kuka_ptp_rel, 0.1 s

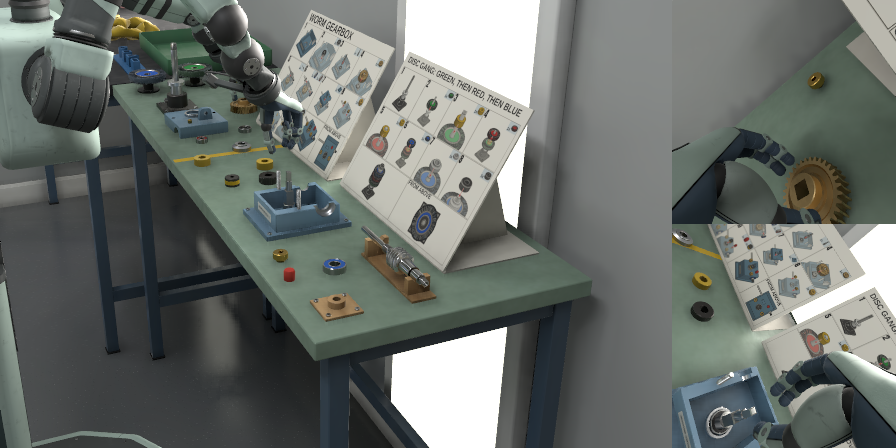R joints 160 -14 -12 134 -33 7 -21, 433 -146 155, -1 0 -100, 91 42 -1, 26, tips 13 20 105, 20 58 105, 5 59 105, -8 34 55. L joints 112 54 34 61 30 -6 -48, 597 541 43, 1 0 -100, -92 -39 -1, 44, tips 12 -11 105, 20 -67 105, 5 -68 105, -9 -34 55. Torso joints 754. Base. Camera -105 -1570 695, 38 83 -42, 91 -41 1

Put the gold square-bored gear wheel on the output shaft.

R: GRIP(26.4)
L: PTP_REL {A1 -0.82, A2 0.01, A3 0.03, A4 -0.08, A5 -0.71, A6 0.25, A7 0.22}
L: GRIP(44.4)
